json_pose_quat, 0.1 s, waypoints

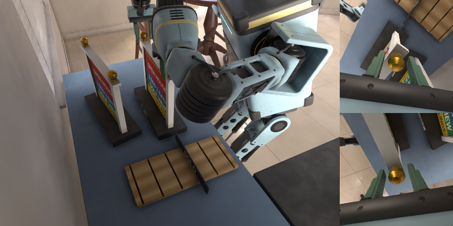R 451 -113 305, 0 2 -100, 98 21 0, 46. L 360 151 303, -1 1 -100, 73 68 0, 46. Base. Camera 407 818 761, -5 -71 -70, -100 7 0
{"right": {"position": [0.451, -0.113, 0.305], "rotation": [0.007, -0.629, -0.777, -0.007], "gripper": 0.046}, "left": {"position": [0.360, 0.151, 0.303], "rotation": [0.007, -0.401, -0.916, -0.004], "gripper": 0.046}, "base": [0.000, 0.000, 0.000]}

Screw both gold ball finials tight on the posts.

{"right": {"position": [0.440, -0.113, 0.361], "rotation": [0.008, -0.626, -0.779, -0.009]}, "left": {"position": [0.350, 0.150, 0.359], "rotation": [0.006, -0.398, -0.917, -0.005]}}
